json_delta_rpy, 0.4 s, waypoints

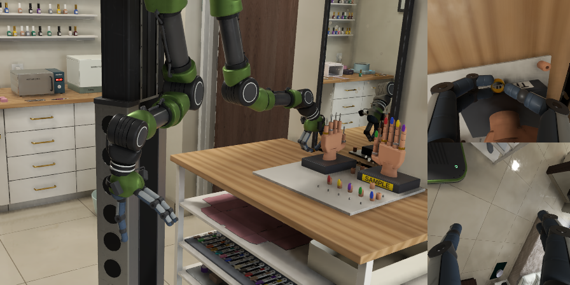R 142 -371 103, 50 0 -87, 87 0 50, 126, tips 0 -75 146, 12 74 147, -12 74 147. L 327 671 52, 3 3 -100, 70 71 4, 15, tips 0 17 129, 12 -16 131, -12 -15 131. Base. Camera 708 -1375 637, -36 89 -27, 92 38 4

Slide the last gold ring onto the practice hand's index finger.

{"left": {"position": {"x": 5.3, "y": -1.0, "z": 124.3}, "rotation": {"roll": -3.7, "pitch": 3.4, "yaw": -28.4}, "grip": 0.10, "thumb": {"thumb_x": 0.0, "thumb_y": -1.3, "thumb_z": -0.5}, "index": {"index_x": 0.0, "index_y": 1.2, "index_z": -0.5}, "middle": {"middle_x": 0.0, "middle_y": 1.1, "middle_z": -0.5}}}
